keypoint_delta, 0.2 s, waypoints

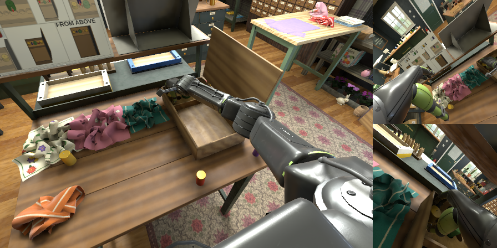R -69 550 680, -10 96 24, -39 -26 88, 45, tips 15 17 125, 24 77 125, 6 77 125, -10 40 62, -22 39 58. L -269 50 378, 0 100 0, 42 0 -91, 96, tips 15 12 123, 21 -106 124, 4 -106 125, -13 -107 122, -28 -104 102. Base. Head -25 48. Camera 607, 1 74 67, 100 -1 0

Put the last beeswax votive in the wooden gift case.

R500500500498499504502502496t500501500i500500500m500500500r500500502l501500502 L500500500500500500500500500 B500500500 E501500
